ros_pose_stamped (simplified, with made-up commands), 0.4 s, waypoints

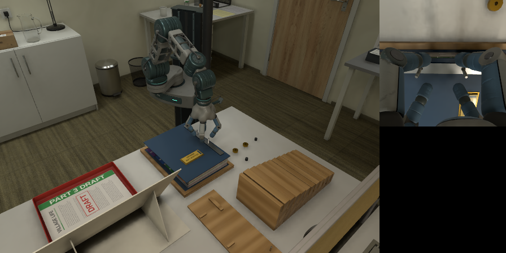R 399 390 849, 0 1 -100, 92 40 0, 58, tips 0 -38 157, 39 0 157, 0 39 157, -39 0 157. Base. Camera 1258 832 1597, -69 -41 -59, -51 86 -1
pose: {position: {x: 0.3989, y: 0.3902, z: 0.8494}, orientation: {x: -0.548, y: -0.837, z: -0.002, w: 0.002}}
gripper: {position: 0.0584}
thumb: {thumb_x: 0.0000, thumb_y: -0.0384, thumb_z: 0.1574}
index: {index_x: 0.0386, index_y: 0.0000, index_z: 0.1574}
middle: {middle_x: 0.0000, middle_y: 0.0391, middle_z: 0.1573}
ring: {ring_x: -0.0387, ring_y: 0.0000, ring_z: 0.1573}
base: {forward: 0.0000, left: 0.0000, turn_left: 0.000}

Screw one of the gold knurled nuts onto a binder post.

pose: {position: {x: 0.3909, y: 0.4187, z: 0.8826}, orientation: {x: -0.459, y: -0.889, z: 0.000, w: -0.001}}
gripper: {position: 0.0317}
thumb: {thumb_x: 0.0000, thumb_y: -0.0295, thumb_z: 0.1549}
index: {index_x: 0.0264, index_y: 0.0000, index_z: 0.1539}
middle: {middle_x: 0.0000, middle_y: 0.0273, middle_z: 0.1538}
ring: {ring_x: -0.0270, ring_y: 0.0000, ring_z: 0.1538}
base: {forward: -0.0001, left: 0.0000, turn_left: -0.001}
